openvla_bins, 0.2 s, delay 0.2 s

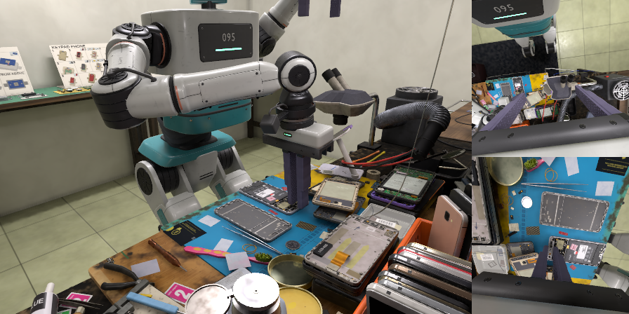R 127 86 656, 11 89 44, -68 -26 68, 13. L 203 -351 775, 3 93 36, 71 -27 65, 128. Camera 341, -3 -93 -36

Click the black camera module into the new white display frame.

127 130 130 130 128 129 26 128 128 128 128 128 128 255
